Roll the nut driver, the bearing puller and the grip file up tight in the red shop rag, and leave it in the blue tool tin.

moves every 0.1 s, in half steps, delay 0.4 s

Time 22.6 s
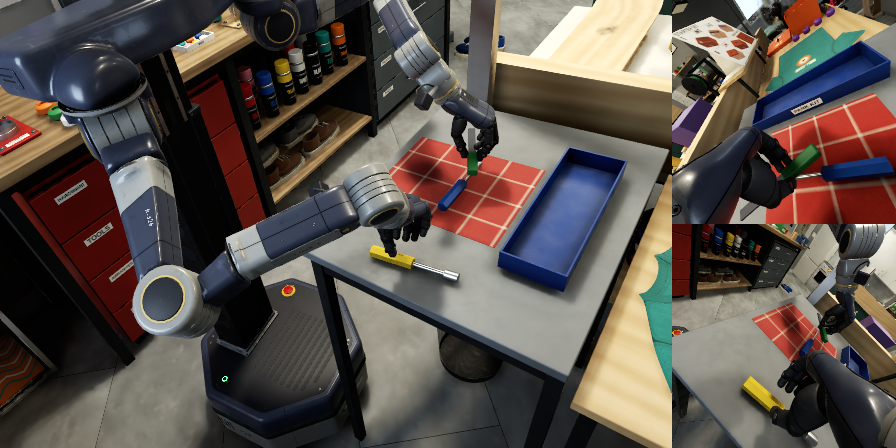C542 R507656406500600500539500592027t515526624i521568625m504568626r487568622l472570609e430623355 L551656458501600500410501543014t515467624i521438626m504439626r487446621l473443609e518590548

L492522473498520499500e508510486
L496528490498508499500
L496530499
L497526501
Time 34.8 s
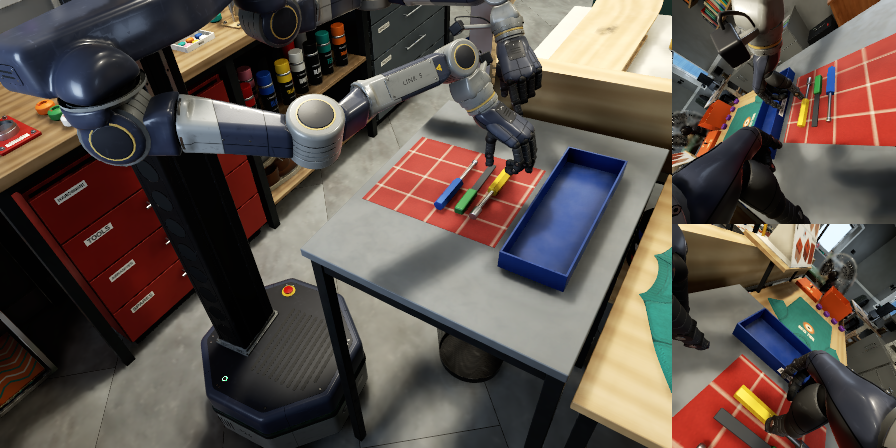C542 R567654450500600500587500450055t515501626i517597626m505545594r490543596l477546595e478603419 L580648493514599500495500600070t515512623i515399625m506457575r490460566l479461560e509597559

R494498498t501509501i500496501l500500496 Lt500496501i500503500
R492498493498494499500t501518502i500489502 L499500491499504497500t500488501i500511500
R491498486496484499500t500517501i500489501 L499502480500512496500t500487501
R484498474494474500500t500513500i500487500 L502506464499522493500t500487500i500506499
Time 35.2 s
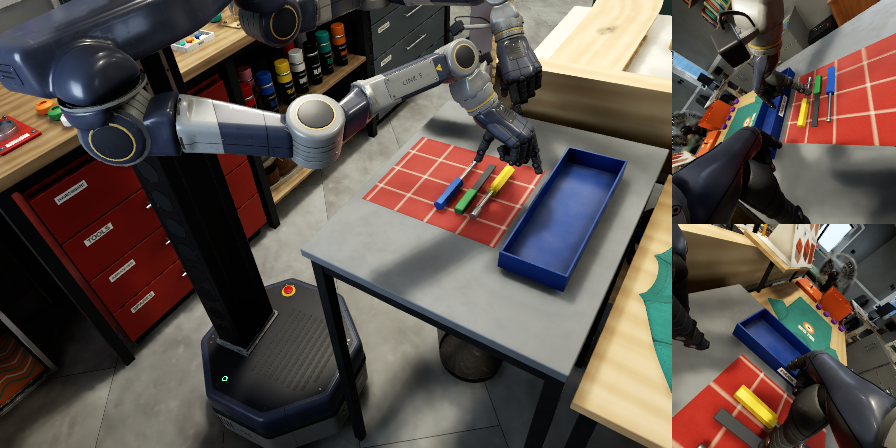C542 R567654450500600500587500450072t515488623i515606624m506544575r490540567l479539563e478603419 L580648493514599500495500600069t515512623i515399625m506457575r490460566l479461560e509597559

R477500467492464499500t500512500i500489500e492514428 L505508450497528490500t500488500i500509499
R476500462490458498500t500513500i500488500 L507510445498532488500t500487500i500512500
R475500460490456498500t500513500i500488500 L508510443498534488500t500487500i500512500
R474498462490456498500t500510500i500488500 L508510443497536490500t500489500i500512500
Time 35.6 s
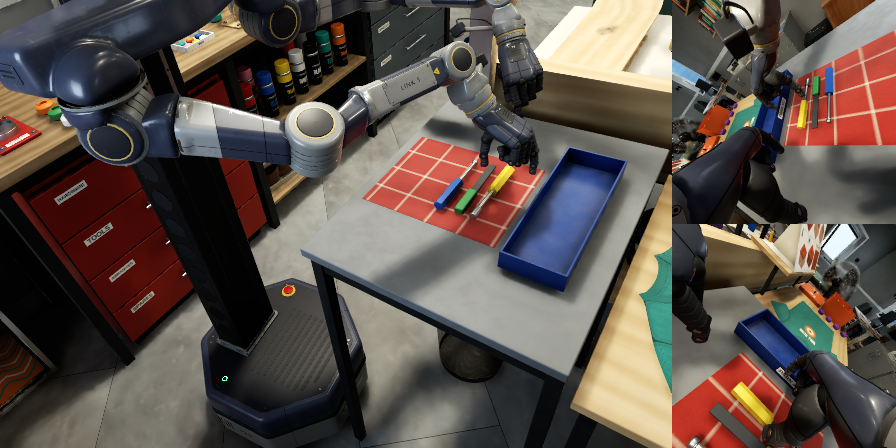C542 R565654446501600496593498464044t515508624i515590625m506544575r490540567l479539560e477606411 L581649487518598497507502600048t515497624i515410625m506457575r490460566l479461560e511599557

R474498462489456500500t500503500 L507510445497536490500t500491500i500507500e532502442
R474498462489456500500t500504499i500493499m500500499r500500499l500500499 L506512448498532488500t500493500i500505500
R475498460490456498500t499500500i500497500 L504512452499528491500t500500499i500504500
R473500459490456498500t500504499i500494499e467502442 L502514462499520493500t501491498i501514497m500500498r500500498l500500498
